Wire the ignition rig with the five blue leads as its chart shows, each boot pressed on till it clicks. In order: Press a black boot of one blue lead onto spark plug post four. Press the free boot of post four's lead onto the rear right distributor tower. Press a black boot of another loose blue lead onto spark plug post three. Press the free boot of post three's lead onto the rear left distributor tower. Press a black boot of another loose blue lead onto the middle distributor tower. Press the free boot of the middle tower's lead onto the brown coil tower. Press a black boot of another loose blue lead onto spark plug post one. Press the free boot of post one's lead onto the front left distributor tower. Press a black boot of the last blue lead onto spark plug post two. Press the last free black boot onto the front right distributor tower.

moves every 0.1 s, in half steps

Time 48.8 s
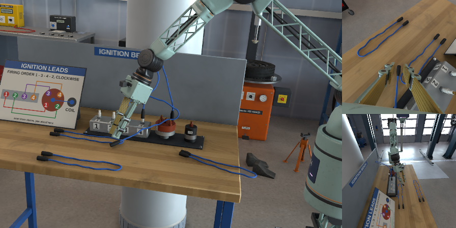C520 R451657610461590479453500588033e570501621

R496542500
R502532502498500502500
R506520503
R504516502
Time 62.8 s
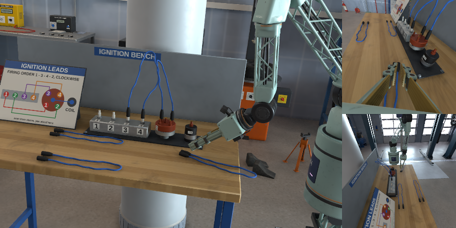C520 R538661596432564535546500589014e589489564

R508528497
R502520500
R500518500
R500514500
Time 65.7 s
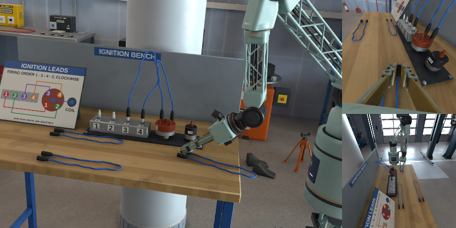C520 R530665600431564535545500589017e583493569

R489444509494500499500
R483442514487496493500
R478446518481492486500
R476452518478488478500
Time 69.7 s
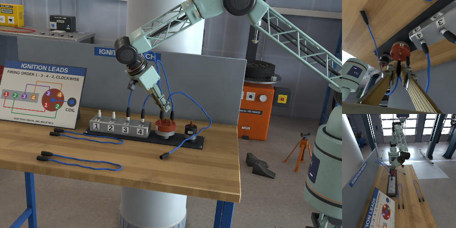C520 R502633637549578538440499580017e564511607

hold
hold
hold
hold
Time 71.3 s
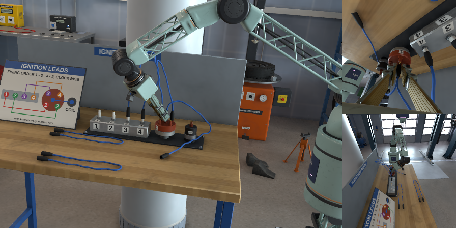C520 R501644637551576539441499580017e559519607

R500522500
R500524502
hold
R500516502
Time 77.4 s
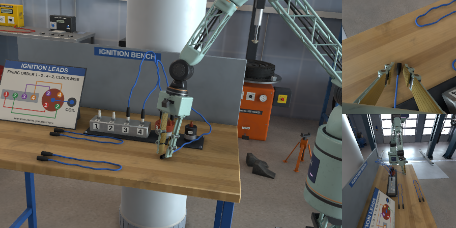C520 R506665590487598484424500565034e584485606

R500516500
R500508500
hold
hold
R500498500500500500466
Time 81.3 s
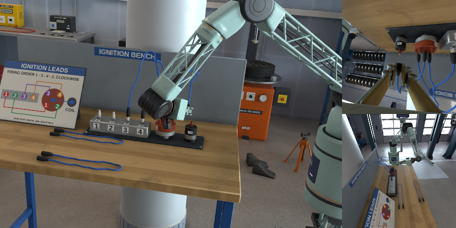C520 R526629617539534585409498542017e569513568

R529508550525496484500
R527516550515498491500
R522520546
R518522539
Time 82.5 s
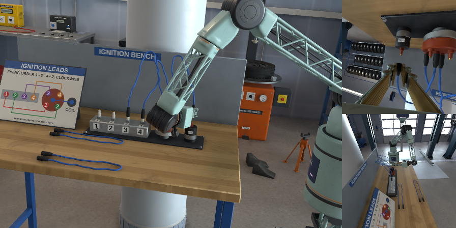C520 R533635631539521590408500540017e563519573

hold
hold
hold
hold
R498510500
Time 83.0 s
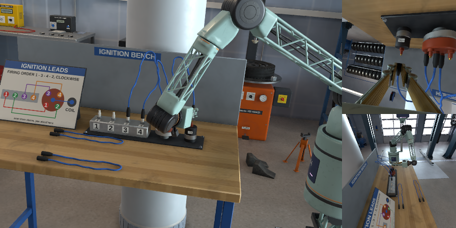C520 R533635631539521590408500540017e563519573

R498520498502500502500
R496526498
R498526498502498500500
R500524500
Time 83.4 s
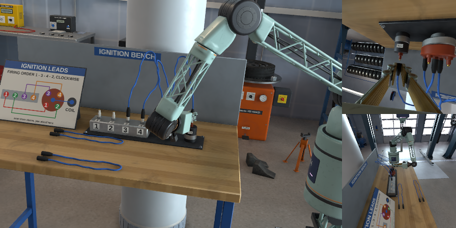C520 R533640631539519590408500540017e561524572

R500518500
R500514500
R500516500
R500518500
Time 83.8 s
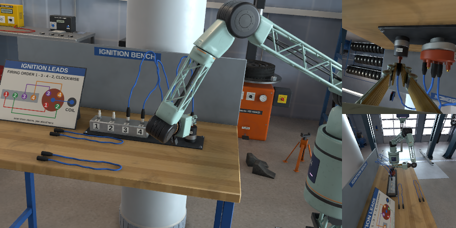C520 R533644631539520590408499540017e560527571

R500518500
R498518500
R498520500
R498520500
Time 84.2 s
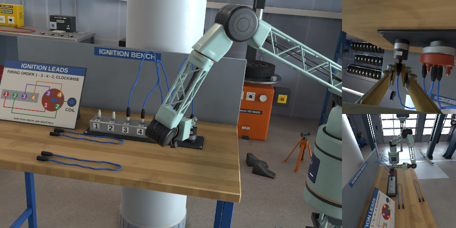C520 R533647631539519590408499540017e558530571

R498522500
R498516500
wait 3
R498512500
R500506500
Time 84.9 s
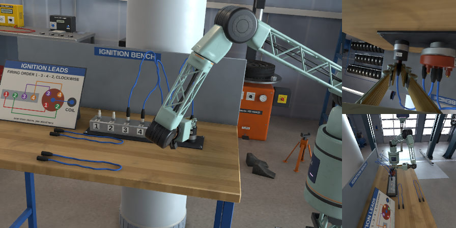C520 R533647631539518590408499540017e558531571

R500502500
R500498500
hold
hold
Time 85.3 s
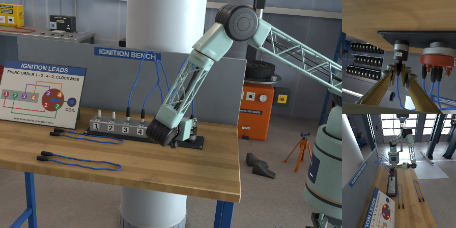C520 R533647631539520590408499540017e559529571

R498498498500500500510
R498498500500500500507
hold
hold
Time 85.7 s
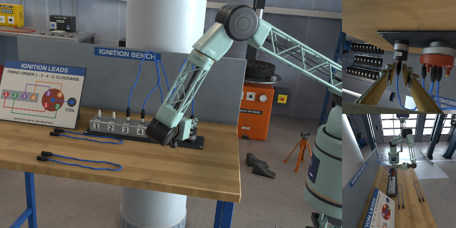C520 R533647631539520590408499540027e559529571

R499498494
R494496482
R487494471
R482492461
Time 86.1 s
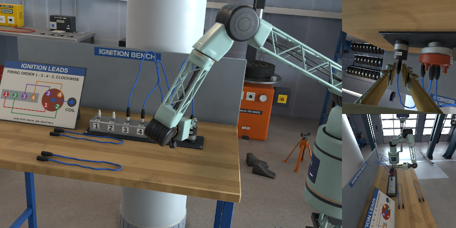C520 R532646629539520590408499540024e559529569

R477490450
R472486436
R465482423500500502503
R456474414499496506500
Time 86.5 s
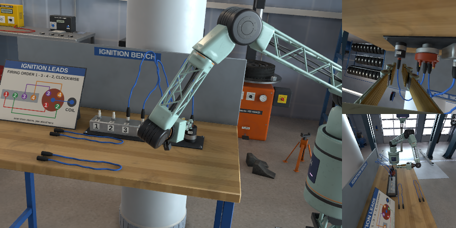C520 R525643615539521590408499540024e560532562

R446466417493494515510
R441456431486496523500
R440450459481498530500
R441448489479502532500
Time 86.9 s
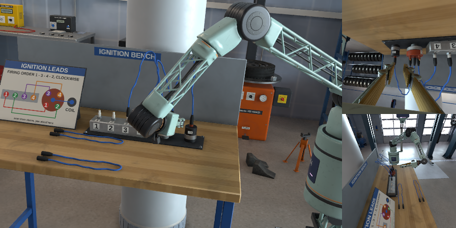C520 R513634600533534588408489538034e566525557

R443454511477504532500
R442466519475506532500
R440474520475508534500
R438484520475508534500
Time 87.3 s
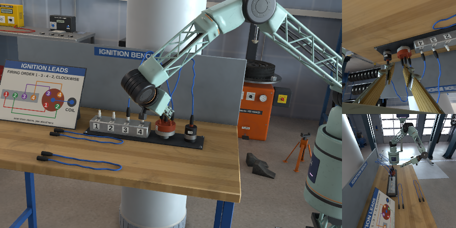C520 R501626602527555579415475547034e570512566

R438490522475508532500
R436492522475506532500
R432494524477508532500
R430498524477508532500
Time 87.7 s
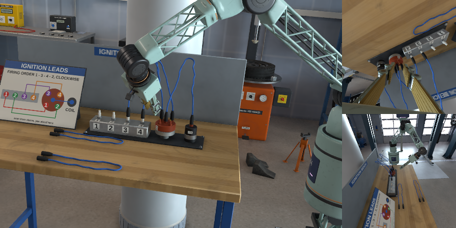C520 R489624606519570568424467556034e571506576

R428500525475508534500
R428500525475510534500
R426500523475510534500
R422502525475510534500
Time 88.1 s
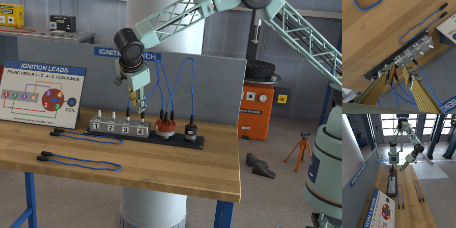C520 R474624611508583555438461568034e571502586

R424500525477510534500
R422500527477512536500
R422500525477512536500
R420498527475512534500
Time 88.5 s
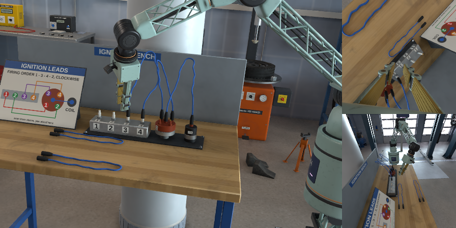C520 R457625616493591542454460579034e571501595

R418500526475512534500
R418502528477512534500
R418500528477512536500
R418500528477514536500
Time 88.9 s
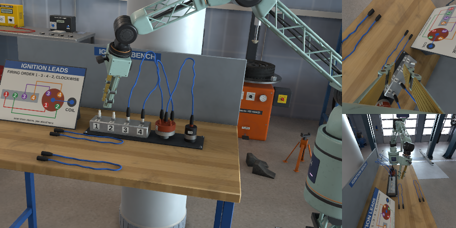C520 R438624621474593527473466590034e569502604

R416500530477514536500
R414500528479514536500
R414506530479514534500
R414514528477514534500
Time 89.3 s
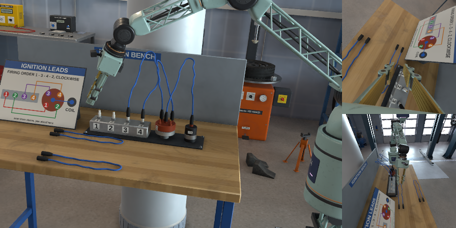C520 R420625627457588518491476597034e566507611

R414526530477516534500
R414540530477516534500
R416558528479514532500
R424576527482512528500
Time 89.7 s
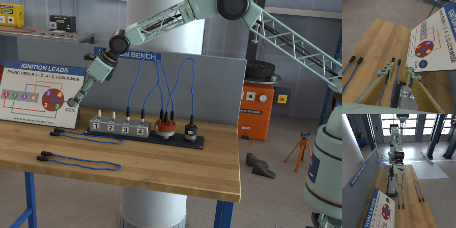C520 R404631632443582511505490599034e560518618

R438582524488510521500
R453578518491506517500
R465566513495504512500
R475554510
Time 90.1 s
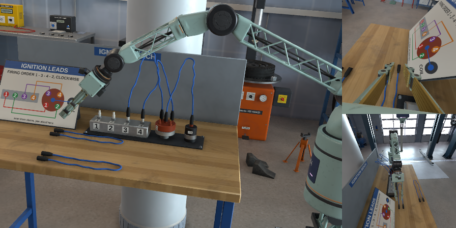C520 R391648636435575508512500599034e552533621

R483542508
R491528507
R494516505
hold
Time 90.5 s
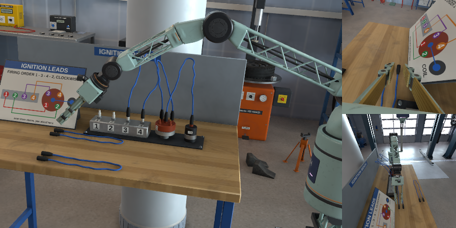C520 R388655637434574509513500599034e550539622

R500502502
hold
hold
hold
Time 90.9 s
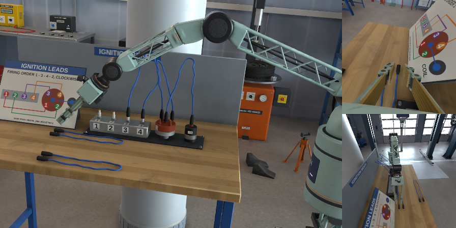C520 R388655637433574509513500599034e550539622

R492508501
R484516501500502500500
R476534504
R474542504500502500500
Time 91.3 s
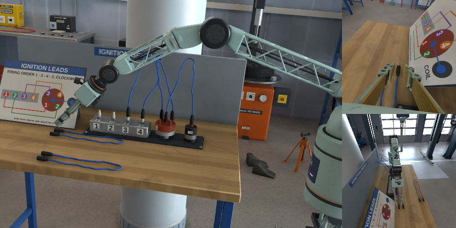C520 R385659638434575509514500599034e548545622

R482542504
R492534501
R498522500
R498516500
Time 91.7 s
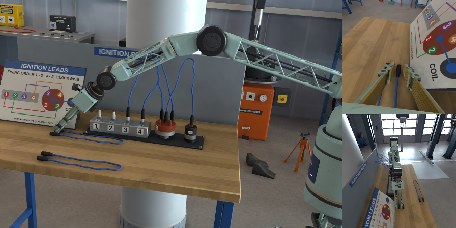C520 R383666638434575509514500599034e545553622

R500510500500500502500
hold
hold
R500500500500500500466
hold
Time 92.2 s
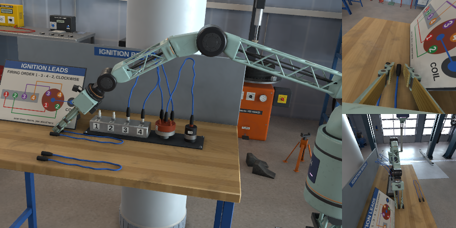C520 R383667638433574509514500599034e545553622

hold
hold
hold
hold
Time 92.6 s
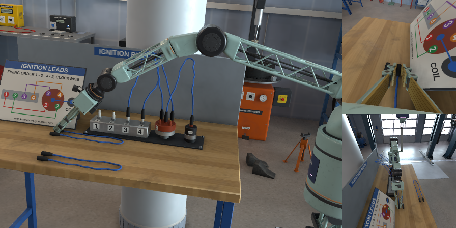C520 R383667638434574509514500599017e545553622

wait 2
R500488500
R502474500
R508456499502498498500
R514446499506496495500
